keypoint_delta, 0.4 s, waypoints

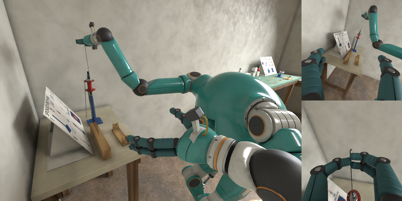R -375 16 902, -69 15 71, 72 2 70, 0, tips 0 -9 129, 12 4 130, -12 3 131. L 17 196 320, -68 11 72, 70 -21 69, 126, tips 0 75 145, 12 -74 147, -12 -74 147. Base. Camera 525, 1 37 93, 100 -2 0

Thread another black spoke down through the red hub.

R504569494491504491497504498t500502499i500498499m500499500 L500500500 B500500500
